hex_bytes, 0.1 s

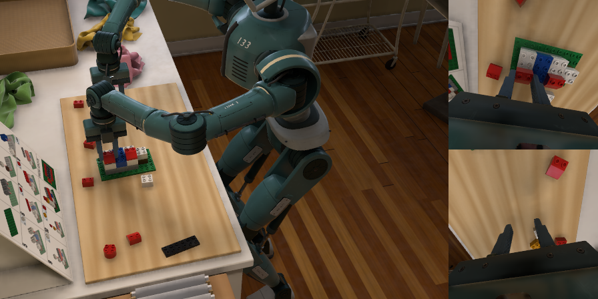R -315 1130 1521, 0 100 1, -95 1 -31, 44. L -300 1155 1300, 0 100 -1, 95 1 31, 31. Base. Camera 2035, 2 66 75, 100 -3 0

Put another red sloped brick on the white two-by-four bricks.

8008008008008008009AA7F2804840800800800D72800800800
